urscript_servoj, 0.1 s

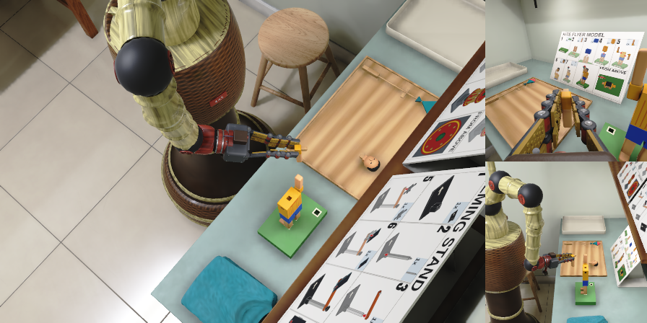R joints 29 42 39 112 -77 -75 -13, 479 51 194, 59 75 -30, 79 -62 -1, 17. Torso joints 381. Base. Camera 1010 -304 1541, -39 16 -91, 59 80 -12
servoj([0.5067, 0.7336, 0.6824, 1.9583, -1.3447, -1.3101, -0.2347])
rq_move(222)
set_torso([0.381])
set_base([0.000, 0.000, 0.0000])

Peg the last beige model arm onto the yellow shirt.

servoj([0.6520, 0.7752, 0.5651, 1.8476, -1.7154, -1.2496, -0.0476])
rq_move(235)
set_base([0.000, 0.000, -0.0002])
